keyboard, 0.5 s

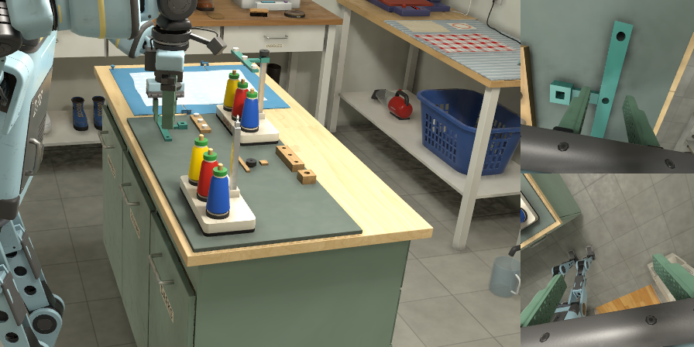R -129 504 1323, 0 100 0, 7 0 -100, 110. L -232 879 2239, 0 100 0, -96 0 -27, 42. Base. Camera 936, 3 42 91, 100 -8 0

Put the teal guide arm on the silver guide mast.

L> a1 f32 s3 q1 x40
